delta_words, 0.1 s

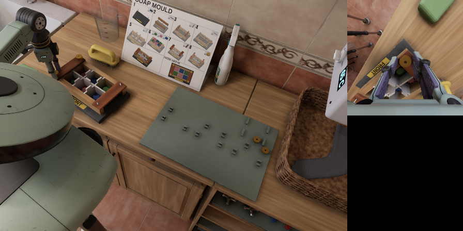R -438 812 755, 0 100 0, -20 0 98, 37. Base. Camera 911, 6 82 57, 100 -7 0

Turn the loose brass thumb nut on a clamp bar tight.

R right 0 ccw 28 close 37 B500500500
